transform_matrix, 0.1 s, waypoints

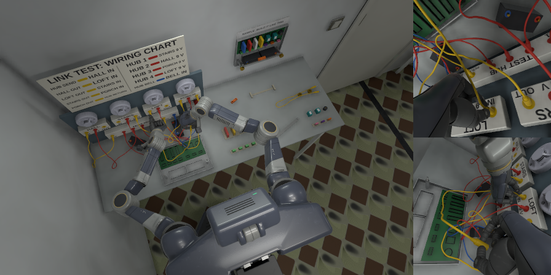R 596 4 218, -8 -16 -98, 41 89 -17, 0, tips 17 35 106, 20 55 108, 7 45 63, -10 43 56, -22 42 51. L 735 181 216, 100 4 -2, 1 26 96, 0, tips 14 -39 125, 16 -56 126, 7 -45 63, -10 -42 57, -22 -42 52. Base. Camera 56 90 1474, 34 -11 -93, -37 -93 -3
right matrix: -0.907 0.414 -0.077 0.596 0.421 0.894 -0.155 0.004 0.004 -0.173 -0.985 0.218; gripper: 0.000; thumb: 0.017 0.035 0.106; index: 0.020 0.055 0.108; middle: 0.007 0.045 0.063; ring: -0.010 0.043 0.056; little: -0.022 0.042 0.051
left matrix: -0.040 0.012 0.999 0.735 0.964 0.263 0.035 0.181 -0.262 0.965 -0.022 0.216; gripper: 0.000; thumb: 0.014 -0.039 0.125; index: 0.016 -0.056 0.126; middle: 0.007 -0.045 0.063; ring: -0.010 -0.042 0.057; little: -0.022 -0.042 0.052
base: 0.000 0.000 0.000

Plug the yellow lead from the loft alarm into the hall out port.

right matrix: -0.903 0.422 -0.077 0.596 0.429 0.890 -0.154 0.004 0.004 -0.173 -0.985 0.218; thumb: 0.020 0.046 0.100; index: 0.021 0.043 0.099; middle: 0.007 0.044 0.063; ring: -0.010 0.043 0.055; little: -0.021 0.042 0.051
left matrix: -0.040 0.011 0.999 0.736 0.964 0.262 0.036 0.182 -0.262 0.965 -0.021 0.216; thumb: 0.016 -0.051 0.122; index: 0.018 -0.044 0.123; ring: -0.011 -0.042 0.057; little: -0.021 -0.042 0.051
